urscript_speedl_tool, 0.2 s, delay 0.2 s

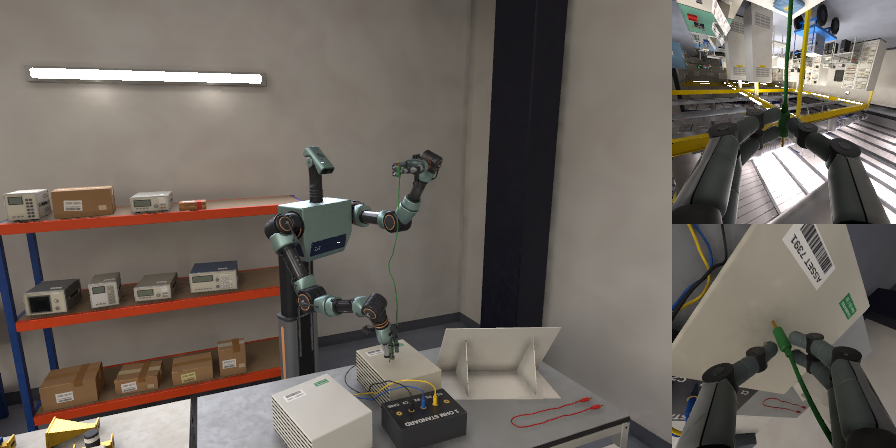R 192 760 1365, 31 90 29, 30 -39 87, 12, tips 0 -16 145, 12 13 147, -12 14 146. L 220 93 1383, -62 9 -78, 79 0 -62, 5, tips 0 11 145, 12 -11 146, -12 -11 146. Base. Camera 939, 0 19 98, 100 2 0

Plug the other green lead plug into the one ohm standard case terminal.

speedl(in_tool([0.000, 0.000, 0.000, 0.00, 0.00, 0.00]), a=5) # right
rq_move(246) # right
set_thumb([0.000, -0.016, 0.001]) # right
set_index([0.000, 0.015, -0.003]) # right
set_middle([0.000, -0.013, 0.000]) # right
speedl(in_tool([0.000, 0.000, 0.000, 0.00, 0.00, 0.00]), a=5) # left
rq_move(255) # left
set_thumb([0.000, 0.000, 0.000]) # left
set_index([0.000, 0.000, 0.000]) # left
set_middle([0.000, 0.000, 0.000]) # left
set_base([0.000, 0.000, 0.00])
